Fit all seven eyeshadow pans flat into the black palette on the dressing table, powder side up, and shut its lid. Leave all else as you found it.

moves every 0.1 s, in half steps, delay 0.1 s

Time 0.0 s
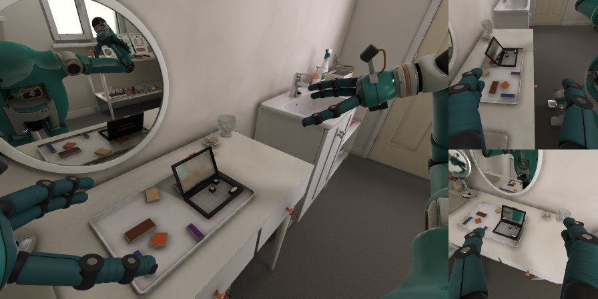C532 R554540367422546542538483591126t500425646i512574647m488574647e646572353 L470554292550554567576508436126t500575645i512426647m488426647e428577203

hold
B504497502
B515491507
B529484513
B540477517
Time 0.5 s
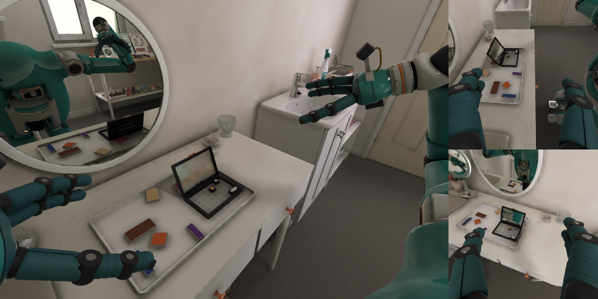C532 R550539372421545541537482591126t500425646i512574647m488574647e641572361 L467553295549554568578509438126t500575645i512426647m488426647e427577206

B545474520
B544474520
B537478517
B526485511
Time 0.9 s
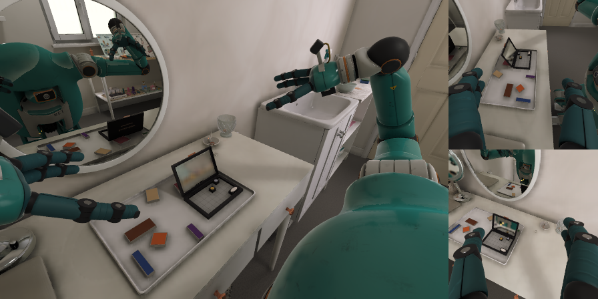C532 R536540391419546536532483593126t500425646i512574647m488574647e630572380 L457554310545555571581508442126t500575645i512426647m488426647e423577216

B512494505
hold
hold
hold
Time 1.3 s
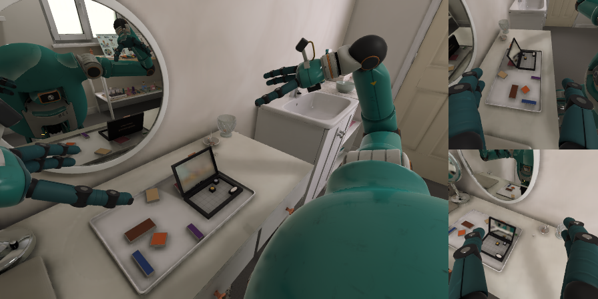C532 R532540394418546535531483594126t500425646i512574647m488574647e624572389 L454554313544554571582509443126t500575645i512426647m488426647e421577221

hold
hold
hold
hold
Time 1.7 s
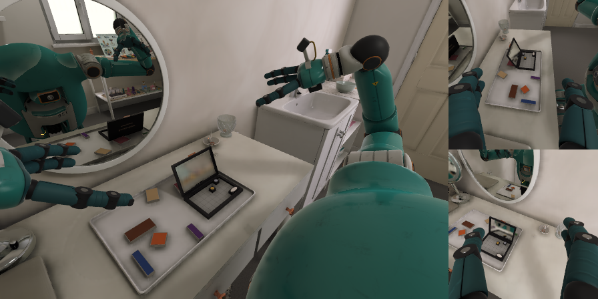C532 R532540395418546535531483594126t500425646i512574647m488574647e625572389 L454554313544554571582508443126t500575645i512426647m488426647e421577221

hold
hold
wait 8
R488508496499494502500t500503500i500497500m500497500 L498500499
R475520490496488502500t500512500i500489500m500489500 L496500495
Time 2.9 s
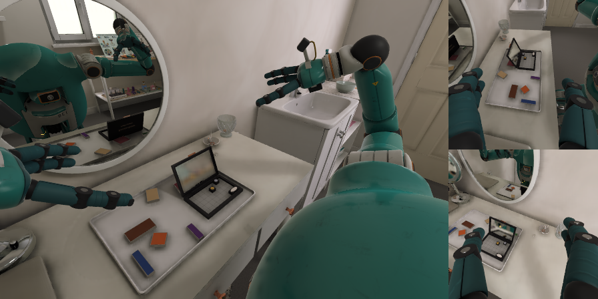C532 R531540394418546534529483594126t500426646i512573647m488573647e624572389 L454554313544554571582508443126t500575645i512426647m488426647e421577221

R458532482492480504500i500488500m500488500 L493500489
R447540474489472504500t500510499i500489499m500489499 L490500487
R436550465486464505500t500507499i500490499m500490499 L489500484
R429556460485460506500t500506500i500489500m500489500 L486500482
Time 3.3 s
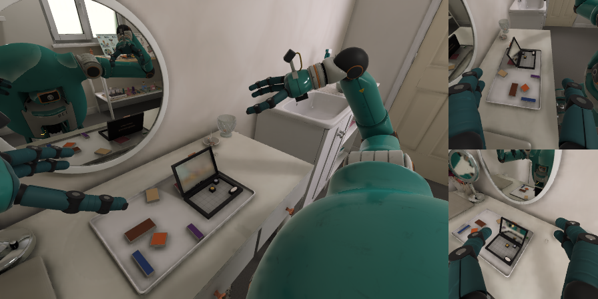C532 R522548390413545517514490598103t500438646i512559647m488559647e624575389 L453554311544554571582508443126t500575645i512426647m488426647e421577219

R429558455484456505500t500506500i500488500m500488500 L483500479
R431558449483452502500t500506500i500487497m500487497 L483500476
R433558446484448501500t500508500i500488493m500488493 L484500475
R436556445486446499500t500508500i500487486m500487486 L483500476
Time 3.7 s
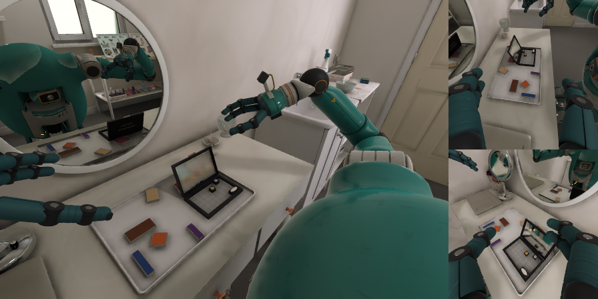C532 R507561379412544482481502598081t500446645i512544645m488544645e620579391 L449554306544554571582508443126t500575645i512426647m488426647e422578215

R441550446488448496500t500509499i500488487m500488487e449476536 L484500478
R444544449492452494500t500509495i500491491m500491491e444452540 L485500481
R449536455496460492500t500510491i500497497m500497497e439444539 L488500483
R457526464501472488500t500510487i500498499m500498499 L490502487
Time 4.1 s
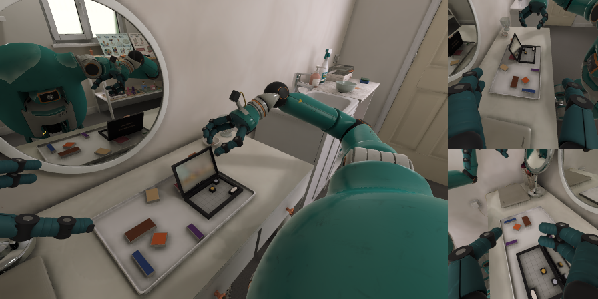C532 R493573366428545447445511583053t500459641i512530631m488530631e606571401 L446554301544554571582508443126t500575645i512426647m488426647e424579211

R461518469505480486500t500511489 L493500489
R462518471507482488500t500507497i500498499m500498499e435462525 L495498491
R461520469510484487500t500495505i500499500m500499500 L495500491
R458520470515488484500t500498501 L493500492
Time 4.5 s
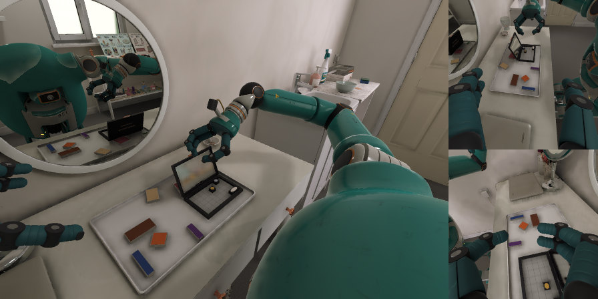C532 R486577360439552440436513576042t500469632i512528630m488528630e595564405 L444554299544555571582508443126t500575645i512426647m488426647e424579210

R455522467520492480500t500502495 L493500492
R453522466523494477500t500505494 L493500492
R446532458531494471500t500504497 L493500492
R437546451540494465500 L495500494
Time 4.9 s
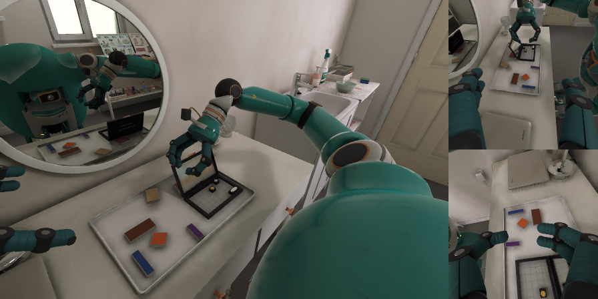C532 R476582353453569445433513573042t500469630i512528631m488528631e574564409 L443554298544555571582508443126t500575645i512426647m488426647e424580209

R432558450547494463500
R436568452551494464500
R441576459551494464500 L501500498
R445580467546492467500
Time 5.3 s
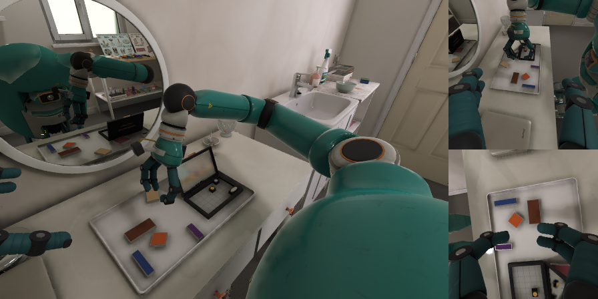C532 R461599343482595475432506573040t500471630i512528631m488528631e530561399 L442554297544555571582508443126t500575645i512426647m488426647e425580208

R450572476538490474500
R461560485529492482500
R475542490521494489500
R485524496512496494500
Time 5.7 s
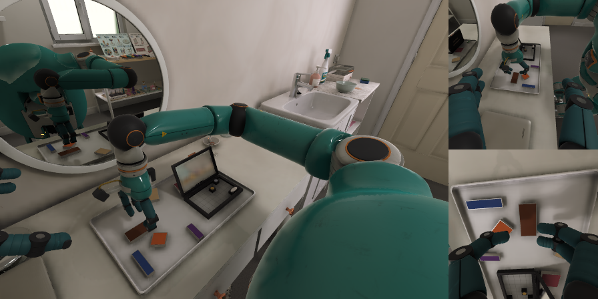C532 R453612340499600498428501570040t500471630i512528631m488528631e512561386 L442554297544555571582508443126t500575645i512426647m488426647e425580208

R493512499
R497506500
R498504499500500500500
hold
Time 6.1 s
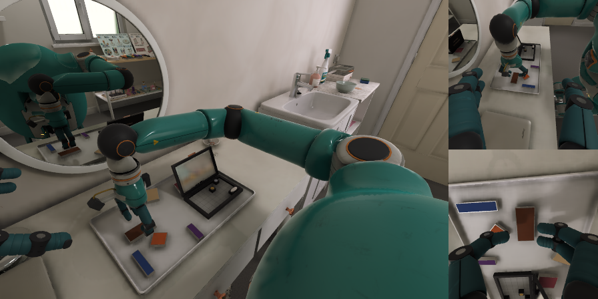C532 R452613340500600500428500569040t500471630i512528631m488528631e511561385 L443554297544555571582508443126t500575645i512426647m488426647e425580208

hold
hold
R499512502
R498524503
R498530503500502500500
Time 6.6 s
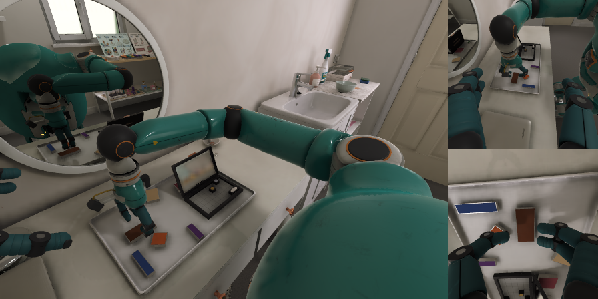C532 R452615340500600500428500569040t500471630i512528631m488528631e511563385 L443554297544555571582508443126t500575645i512426647m488426647e425580208

R498528503
R499520502
R499514502
R499510502
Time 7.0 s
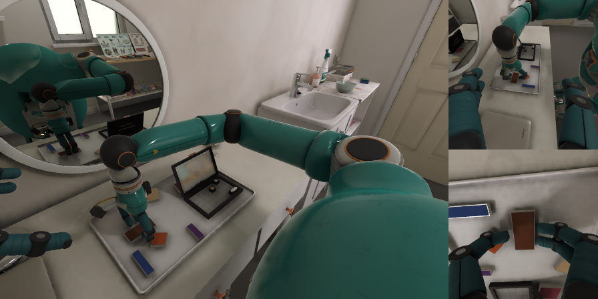C532 R452620340500600500428500570040t500471630i512528631m488528631e511565385 L442554297544555571582508443126t500575645i512426647m488426647e425580208

R500506500
hold
hold
hold
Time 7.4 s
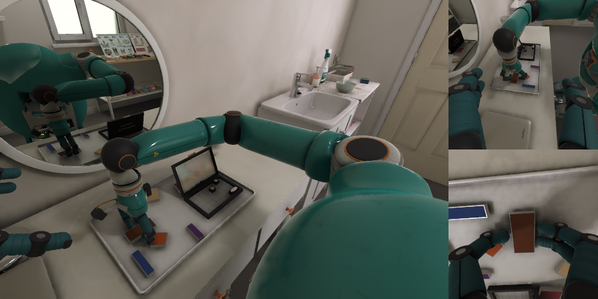C532 R452621340500600500428500570040t500471630i512528631m488528631e511566385 L442554297544555571582508443126t500575645i512426647m488426647e425580208

Rt500508500i500495500m500495500
Rt500510500
Rt500504500i500495500m500495500
Rt500496500i500498500m500498500
Rt500498499
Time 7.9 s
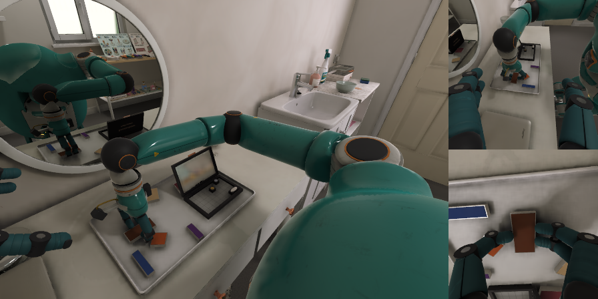C532 R452621340500600500428500570031t500476630i512524631m488524631e511566385 L443554297544555571582508443126t500575645i512426647m488426647e425580208

R500502500t500501498i500498499m500498499
R500500500t500503499i500497499m500497499
R500496500t500503499i500497499m500497499
R500488500
R500480500m500497499
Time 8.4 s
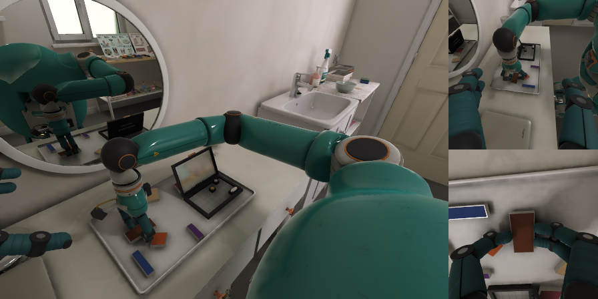C532 R452621340500600500428500570029t500476629i512522630m488522630e511565385 L443554297544555571582508443126t500575645i512426647m488426647e425580208

R508474506t500503499i500497499
R523472516t500504499m500497499
R543474526502500501500t500505498i500496499m500496499
R565480538503500502500
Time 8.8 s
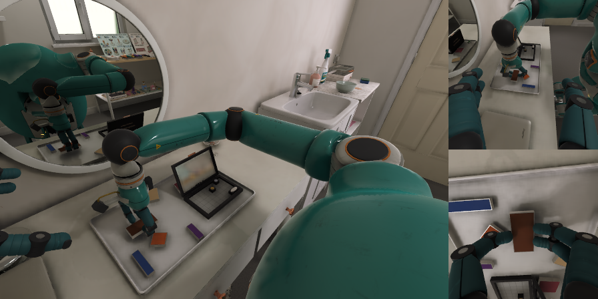C532 R455615342499600500428500570029t500476629i512522630m488522630e515562389 L442554297544554571582508443126t500575645i512426647m488426647e425580208

R583486549506498505500i500495499m500495499
R596488559508498509500t500506498
R600492567513498513500
R595498576516498518500
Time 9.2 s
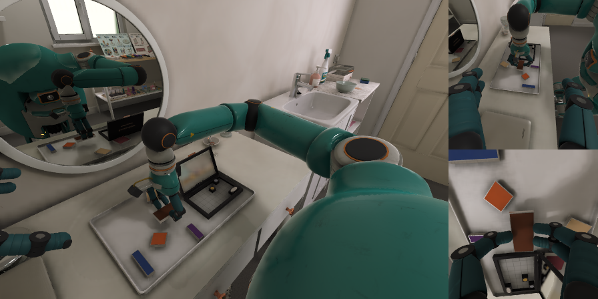C532 R471612352495600504428494569028t500476630i512522631m488522631e528560398 L442554297544554571582508443126t500575645i512426647m488426647e425580208

R573506575518496519500
R548512568518496516500
R524512554515498514500
R509508535509498507500e539490508
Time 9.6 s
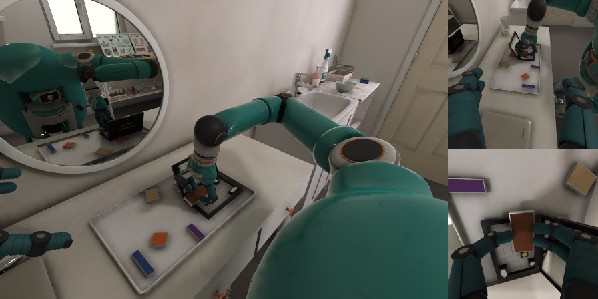C532 R487613367481597516428475565028t500476630i512522631m488522631e552558408 L443554297544554571582508443126t500575645i512426647m488426647e425580208

R502506517505498504500
R499506507
hold
R500502500
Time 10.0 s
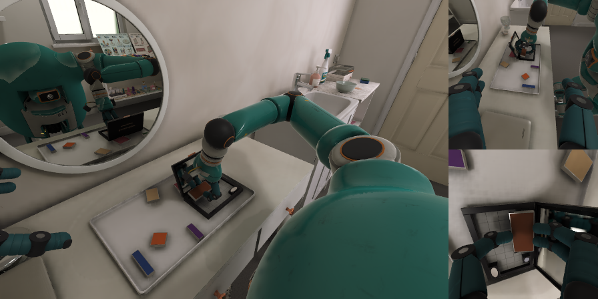C532 R488615372477595521429469563028t500476630i512522631m488522631e558557408 L442554297544554571582508443126t500575645i512426647m488426647e425579208

hold
hold
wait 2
R501500498502502501500
R502502497
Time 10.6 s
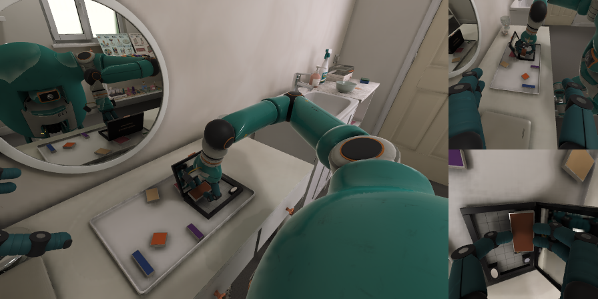C532 R488615372477595521429469563028t500476630i512522631m488522631e558557408 L442554297544555571582508443126t500575645i512426647m488426647e425579208

R502504497
R501506498
R502504501
R502504501
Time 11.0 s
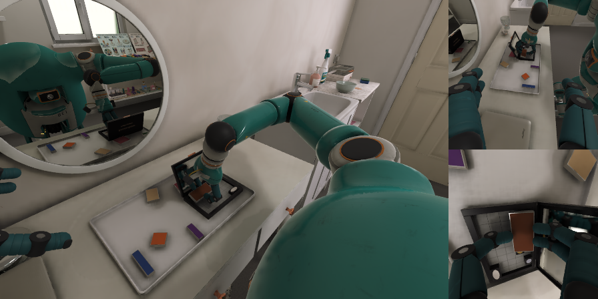C532 R489616372477595521429469563028t500476630i512522631m488522631e558558408 L442554297544555571582508443126t500575645i512426647m488426647e425579208

R502504501
R502506501
R500508500
R500508500
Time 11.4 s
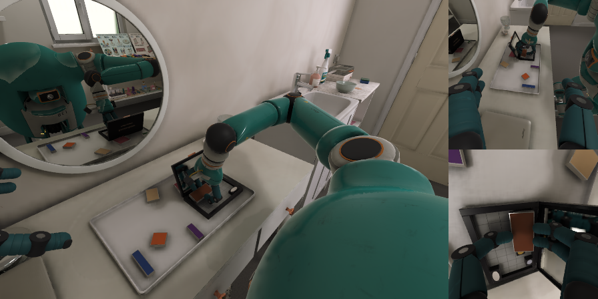C532 R489617372477595521429468563028t500476630i512522631m488522631e558558408 L442554297544555571582508443126t500575645i512426647m488426647e425579208

hold
R497502500
hold
hold
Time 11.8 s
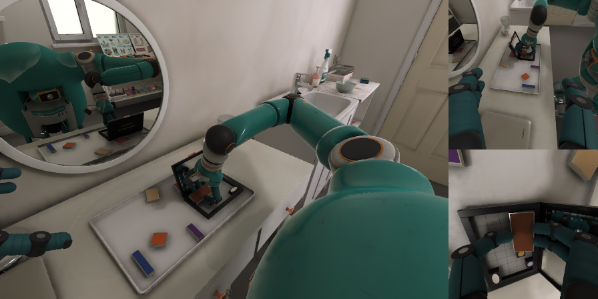C532 R488618372477595521429469563028t500476630i512522631m488522631e558559408 L443554297544555571582508443126t500575645i512426647m488426647e425579208

hold
R500500500
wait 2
Rt500503498i500498499m500498499
Rt500501500i500499500m500499500
Rt500498500i500502500m500502500
Rt500497500i500503500m500503500
hold
Rt500499500i500502500m500502500
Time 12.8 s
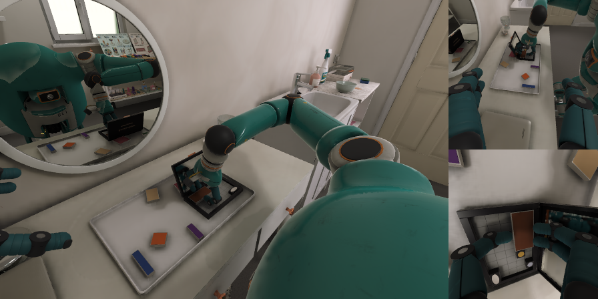C532 R488618372477595521429469563031t500475630i512523631m488523631e558559408 L442554297544555571582508443126t500575645i512426647m488426647e425579208

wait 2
R500498500
R500494500
R500488500
R500486500
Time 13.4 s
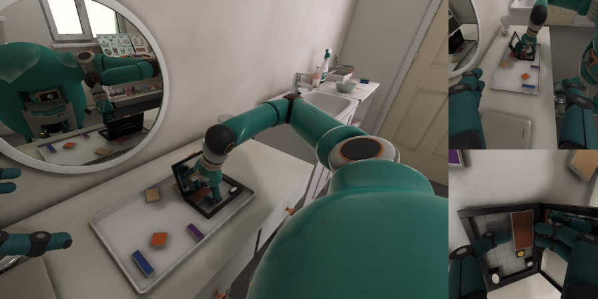C532 R488617372477595521429468563034t500474630i512525631m488525631e558559408 L442554297544555571582508443126t500575645i512426647m488426647e425579208

R500488500
hold
R500498500
hold
